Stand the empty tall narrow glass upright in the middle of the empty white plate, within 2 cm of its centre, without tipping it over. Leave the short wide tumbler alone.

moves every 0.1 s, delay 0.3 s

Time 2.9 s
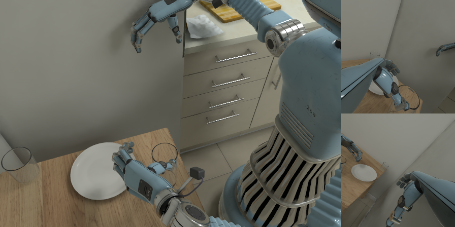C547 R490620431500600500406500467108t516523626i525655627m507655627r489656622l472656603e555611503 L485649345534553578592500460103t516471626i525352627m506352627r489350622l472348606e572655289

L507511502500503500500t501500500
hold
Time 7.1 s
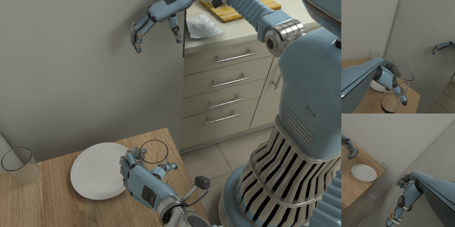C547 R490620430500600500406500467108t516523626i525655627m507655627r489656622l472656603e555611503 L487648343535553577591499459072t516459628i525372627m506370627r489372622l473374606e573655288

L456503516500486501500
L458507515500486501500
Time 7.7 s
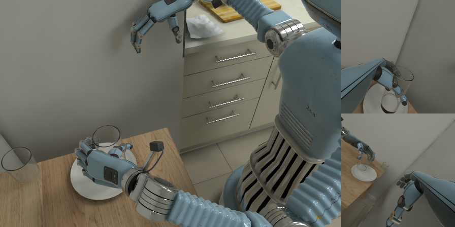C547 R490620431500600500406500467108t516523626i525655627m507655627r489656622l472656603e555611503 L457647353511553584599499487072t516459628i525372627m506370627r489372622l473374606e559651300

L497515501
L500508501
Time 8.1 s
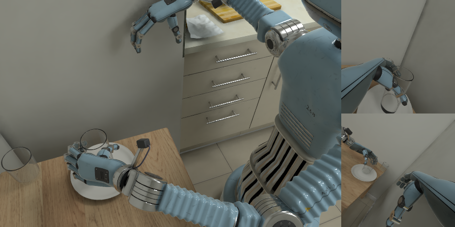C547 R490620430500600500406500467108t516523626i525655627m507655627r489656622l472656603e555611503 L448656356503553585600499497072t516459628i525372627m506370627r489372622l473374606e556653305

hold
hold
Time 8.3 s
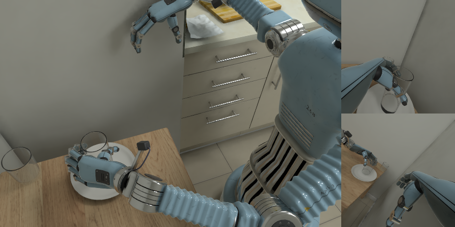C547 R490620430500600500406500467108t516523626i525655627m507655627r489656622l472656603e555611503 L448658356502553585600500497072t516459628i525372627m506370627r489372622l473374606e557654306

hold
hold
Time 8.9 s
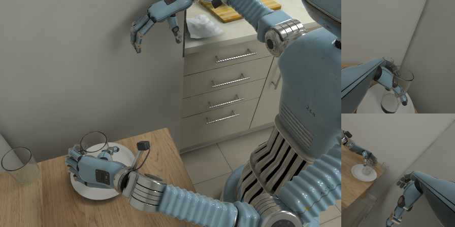C547 R490620431500600500406500467108t516523626i525655627m507655627r489656622l472656603e555611503 L448658356502553585600500497072t516459628i525372627m506370627r489372622l473374606e557654306

L501500499
L501502499
L501504500
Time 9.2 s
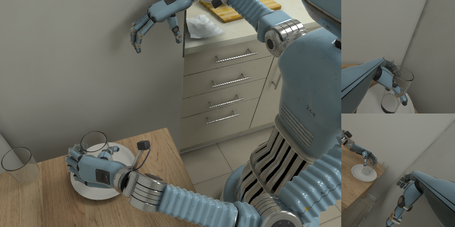C547 R490620431500600500406500467108t516523626i525655627m507655627r489656622l472656603e555611503 L448658356502553585600500497072t516459628i525372627m506370627r489372622l473374606e557654306

L501504500
L501504500
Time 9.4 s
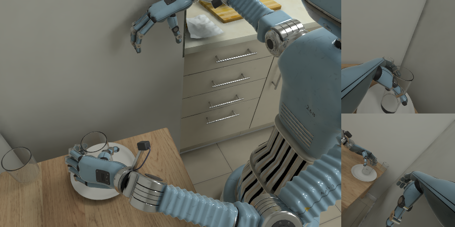C547 R490620431500600500406500467108t516523626i525655627m507655627r489656622l472656603e555611503 L448658356502553585600500497072t516459628i525372627m506370627r489372622l473374606e557654306

L500504500
L500505500
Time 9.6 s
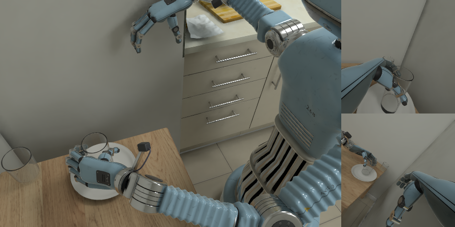C547 R490620431500600500406500467108t516523626i525655627m507655627r489656622l472656603e555611503 L448659356502553585600500497072t516459628i525372627m506370627r489372622l473374606e557654306

L501504500
L500499500
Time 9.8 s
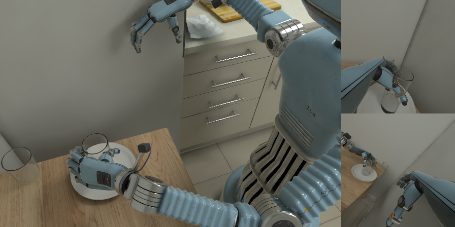C547 R490620431500600500406500467108t516523626i525655627m507655627r489656622l472656603e555611503 L448660356502553585600500497072t516459628i525372627m506370627r489372622l473374606e557655306

L500498500
L500499500
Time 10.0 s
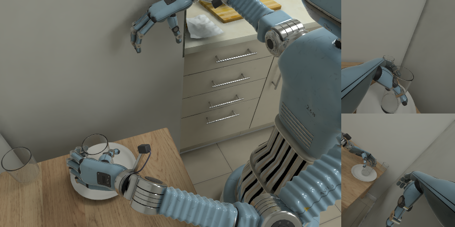C547 R490620431500600500406500467108t516523626i525655627m507655627r489656622l472656603e555611503 L448661356502553585600500497072t516459628i525372627m506370627r489372622l473374606e557655306

hold
hold
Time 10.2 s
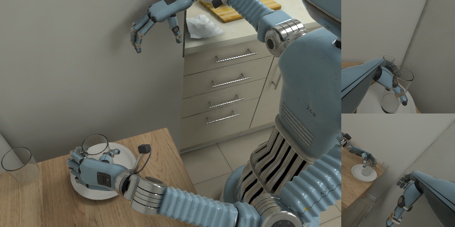C547 R490620430500600500406500467108t516523626i525655627m507655627r489656622l472656603e555611503 L448661356502553585600500497072t516459628i525372627m506370627r489372622l473374606e557655306

hold
L501499499t500492501i499509500
Lt500497500i500504500m500502500r500501500
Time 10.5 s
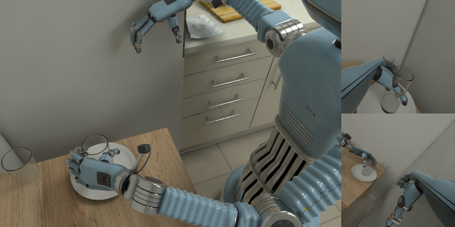C547 R490620431500600500406500467108t516523626i525655627m507655627r489656622l472656603e555611503 L448661356502553585600500497072t516459628i525372627m506370627r489372622l473374606e557655306

Lt500501500i500499500m500499500r500499500
L500500499t500503500i500497500m500497500r500497500l500497500
L500500498t500504500i500496500m500496500r500495500l500495500
L500499497t500508501i500486499m500486499r500486499l500481500
L500495492t500516498i500476500m500481499r500474500l500474498
L500490487i500480500m500484499r500478500l499477495
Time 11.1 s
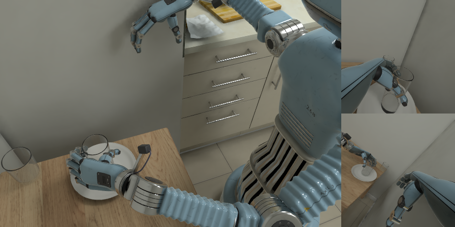C547 R490620431500600500406500467108t516523626i525655627m507655627r489656622l472656603e555611503 L448661356502553585600500497076t516461628i525370627m506368627r489371622l473373606e557655306

L500485481i500488500m500489500l500492498
L500480476t500503500l500499499
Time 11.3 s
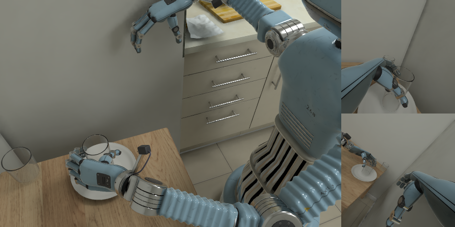C547 R490620431500600500406500467108t516523626i525655627m507655627r489656622l472656603e555611503 L448661355502553585600500497083t516464628i525366627m506363628r489366622l473366606e557655306

L500473472
L500469471
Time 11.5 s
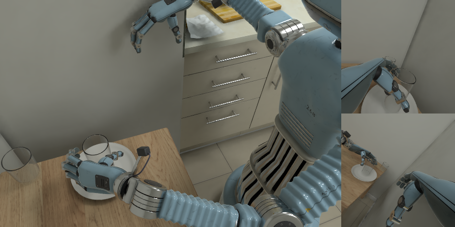C547 R490620431500600500406500467108t516523626i525655627m507655627r489656622l472656603e555611503 L448659353502553585600500497108t516475627i525348628m506350627r489347623l472345604e557654305

L500468475
L500471480
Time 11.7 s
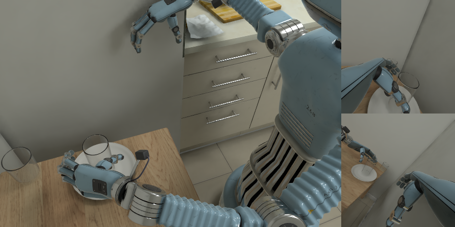C547 R490620431500600500406500467108t516523626i525655627m507655627r489656622l472656603e555611503 L448654347502553585600500498108t516478626i525345627m506345627r489344622l473347605e557651303

L499477486
L500483491
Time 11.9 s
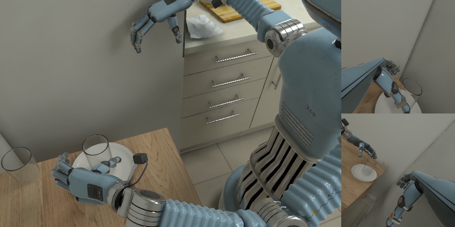C547 R490620431500600500406500467108t516523626i525655627m507655627r489656622l472656603e555611503 L448648341502553585600500497108t516477627i525345627m506345627r489344622l473347605e556647300

L500491496
hold
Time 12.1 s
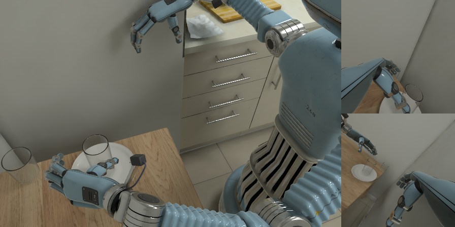C547 R490620430500600500406500467108t516523626i525655627m507655627r489656622l472656603e555611503 L448641336502553585600500497108t516477627i525345627m506345627r489344622l473347605e555643298

hold
hold
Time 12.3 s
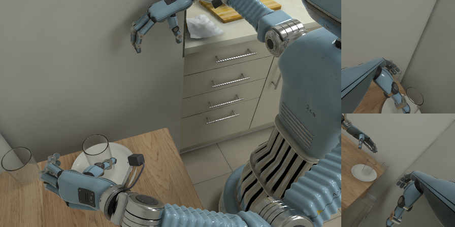C547 R490620431500600500406500467108t516523626i525655627m507655627r489656622l472656603e555611503 L448638334502553585600500497108t516478627i525345627m506345627r489344622l473347605e555640298

L501500500
hold
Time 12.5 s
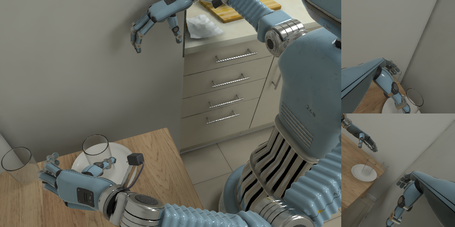C547 R490620431500600500406500467108t516523626i525655627m507655627r489656622l472656603e555611503 L447637334502553585600500497108t516478627i525345627m506345627r489344622l473347605e554640298

hold
hold
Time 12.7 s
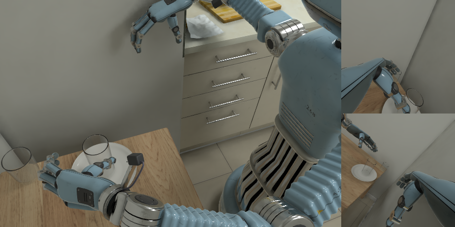C547 R490620431500600500406500467108t516523626i525655627m507655627r489656622l472656603e555611503 L447637334502553585600500497108t516478627i525345627m506345627r489344622l473346605e554640298

hold
hold
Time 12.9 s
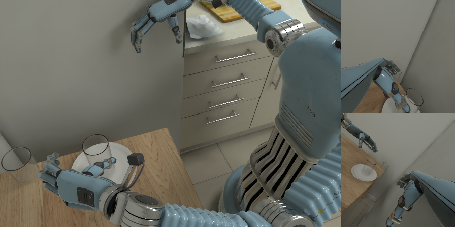C547 R490620431500600500406500467108t516523626i525655627m507655627r489656622l472656603e555611503 L448637334502553585600500497108t516478627i525345627m506345627r489344622l473346605e554640298

hold
hold
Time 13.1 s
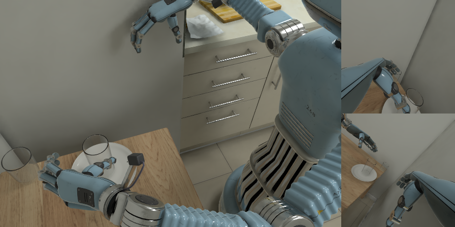C547 R490620431500600500406500467108t516523626i525655627m507655627r489656622l472656603e555611503 L448637334502553585600500497108t516478627i525345627m506345627r489344622l473346605e554640297

hold
hold
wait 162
done
